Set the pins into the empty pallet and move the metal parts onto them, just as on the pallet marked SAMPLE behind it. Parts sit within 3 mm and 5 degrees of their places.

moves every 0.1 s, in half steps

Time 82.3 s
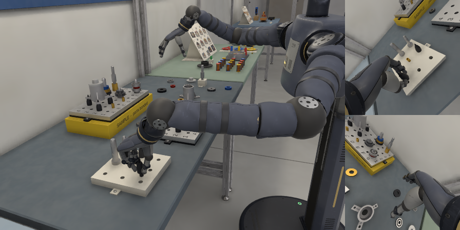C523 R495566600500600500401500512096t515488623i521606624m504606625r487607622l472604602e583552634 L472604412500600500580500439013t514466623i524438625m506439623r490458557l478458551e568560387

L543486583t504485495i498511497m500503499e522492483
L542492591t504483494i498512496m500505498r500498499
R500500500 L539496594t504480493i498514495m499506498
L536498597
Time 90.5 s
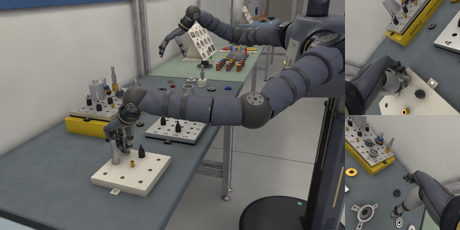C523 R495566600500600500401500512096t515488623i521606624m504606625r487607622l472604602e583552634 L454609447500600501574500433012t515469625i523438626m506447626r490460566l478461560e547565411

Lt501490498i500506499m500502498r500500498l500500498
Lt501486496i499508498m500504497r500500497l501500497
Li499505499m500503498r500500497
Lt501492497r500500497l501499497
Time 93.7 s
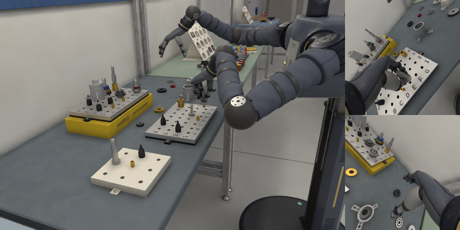C523 R495566600500600500401500512096t515488623i521606624m504606625r487607622l472604602e583552634 L527596522500600500574500433001t515462624i524441626m506452624r490457556l478458551e542573428

L521522586i497513495m500499500e483516586
L514530554
L507528523
L503516506
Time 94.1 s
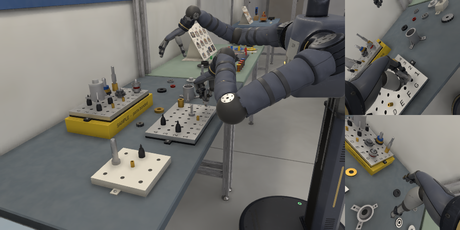C523 R495566601500600500401500512096t515488623i521606624m504606625r487607622l472604602e583552634 L530602535500600500574500433001t515462624i524441626m506451623r490457556l478458551e540576440

hold
hold
hold
L502504496507500502500
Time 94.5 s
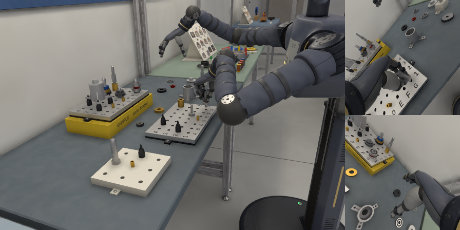C523 R495566600500600500401500512096t515488623i521606624m504606625r487607622l472604602e583552634 L530602535500600501574500433001t515462624i524441626m506451623r490457556l478458551e540577440

L500508492514500504500
L502510490514500504500
L503510492510500502500
L503512497504500502500t505488496m501499501
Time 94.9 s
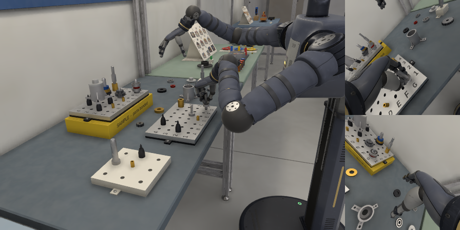C523 R495565600500600500401500512096t515488623i521606624m504606625r487607622l472604602e583552634 L530604534498600510574508433001t515462624i524441626m506451623r490457556l478458551e543581435

L500510500
L500506500
hold
hold
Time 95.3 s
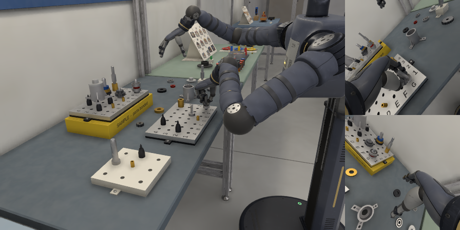C523 R495566600500600500401500512096t515488623i521606624m504606625r487607622l472604602e583552634 L530606534497599510574509433002t515463624i524441626m506451624r490457556l478458551e544581434

hold
L500506500
L500514500t503491497i498510497
L500512500t501497499i499503499
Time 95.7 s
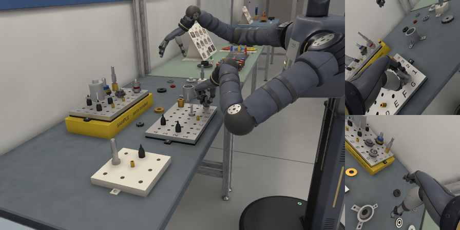C523 R495566600500600500401500512096t515488623i521606624m504606625r487607622l472604602e583552634 L530608534497599510574508433002t515463624i524441626m506451624r490457556l478458551e544582434

L500506500t500501500i500499500m500499500
Lt500502500i500498500m500498500
Lt500503500i500497500m500496500
Lt500504500i500496500m500494501
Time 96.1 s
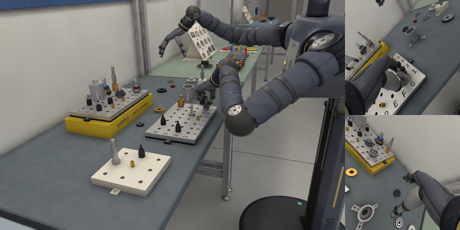C523 R495565600500600500401500512096t515488623i521606624m504606625r487607622l472604602e583552634 L530608534497599510574509433006t515465624i524438626m506450623r490457556l478458551e545583434

Lt500507500i500494499m500483501r500502503l500501504
Li500497499m500482501r500504505l500501503
Lm500489501r500501505l501502505
Li500501500m500498501r500500503l500500503
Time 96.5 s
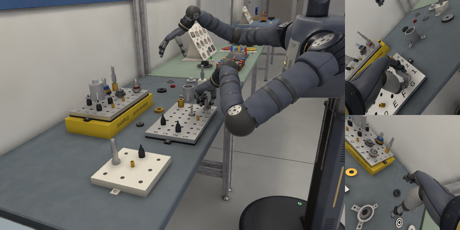C523 R495566600500600500401500512096t515488623i521606624m504606625r487607622l472604602e583552634 L530609534497599510574509433023t515471624i524433625m506433624r490460560l478459554e545583434

Lr500500502l500500503
Lt500501501m500502500r500500502l500500503
Lr500500502l500500502
Lr500500502
Lr500500502l501500501
